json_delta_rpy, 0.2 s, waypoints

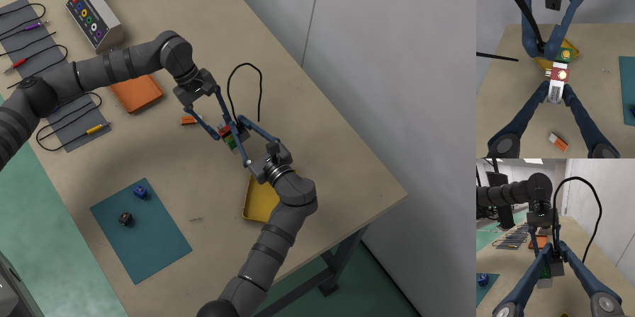R 714 118 1073, 8 99 -11, 97 -5 24, 9. L 702 167 996, 15 -61 -78, -97 5 -23, 29. Camera 192 -493 2399, 31 36 -88, 79 -61 3

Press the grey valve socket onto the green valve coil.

{"right": {"position": {"x": -3.9, "y": -1.2, "z": -1.1}, "rotation": {"roll": 0.2, "pitch": 0.0, "yaw": -0.2}, "grip": 0.24}, "left": {"position": {"x": -1.5, "y": -0.2, "z": 0.9}, "rotation": {"roll": 0.1, "pitch": -0.1, "yaw": -0.1}, "grip": 0.00}}
